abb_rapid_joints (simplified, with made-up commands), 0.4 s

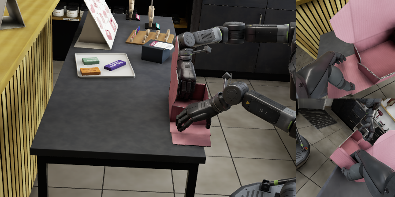R joints 92 -2 -84 59 113 -72 -63, 484 154 821, 0 1 -100, -48 88 1, 2, tips 17 44 121, 19 62 125, 3 60 124, -12 59 120, -27 58 109. L joints -40 64 54 127 70 -57 43, 391 420 836, 15 -34 -93, -95 -32 -3, 85, tips 15 3 124, 21 -96 126, 4 -97 126, -13 -97 122, -27 -96 106. Torso joints 180. Base. Camera 121 1846 1614, 27 -86 -43, -94 -33 7
T_ROB_R: MoveAbsJ [92.3,-2.5,-84.3,58.6,113.4,-71.7,-63.2], v10, fine, tool0;
T_ROB_R: g_MoveTo 2.1;
T_ROB_R: Set_thumb [17.4,43.9,121.2];
T_ROB_R: Set_index [19.0,61.9,124.9];
T_ROB_R: Set_middle [3.2,60.0,123.9];
T_ROB_R: Set_ring [-12.0,58.6,120.0];
T_ROB_R: Set_little [-27.4,58.5,108.7];
T_ROB_L: MoveAbsJ [-40.2,64.3,53.7,127.0,69.8,-57.5,42.9], v10, fine, tool0;
T_ROB_L: g_MoveTo 84.9;
T_ROB_L: Set_thumb [15.2,3.2,124.3];
T_ROB_L: Set_index [21.0,-96.5,125.5];
T_ROB_L: Set_middle [4.1,-97.0,125.5];
T_ROB_L: Set_ring [-12.7,-97.1,121.7];
T_ROB_L: Set_little [-27.4,-96.1,106.5];
Set_torso [179.6];
Set_base [0.0,0.0,0.0];

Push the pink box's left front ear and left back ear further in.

T_ROB_R: MoveAbsJ [92.0,-2.5,-84.7,59.0,112.9,-71.9,-62.8], v10, fine, tool0;
T_ROB_R: g_MoveTo 0.0;
T_ROB_R: Set_thumb [20.0,73.8,103.6];
T_ROB_R: Set_index [19.8,39.8,115.8];
T_ROB_R: Set_middle [4.1,51.1,120.2];
T_ROB_R: Set_ring [-11.7,58.6,120.2];
T_ROB_R: Set_little [-27.1,58.6,108.2];
T_ROB_L: MoveAbsJ [-40.5,75.1,53.7,121.3,66.9,-65.5,42.6], v150, fine, tool0;
T_ROB_L: g_MoveTo 85.3;
T_ROB_L: Set_thumb [15.3,3.1,124.3];
T_ROB_L: Set_index [21.0,-96.7,125.5];
T_ROB_L: Set_middle [4.1,-96.8,125.5];
T_ROB_L: Set_ring [-12.7,-96.7,121.7];
T_ROB_L: Set_little [-27.7,-97.9,106.2];
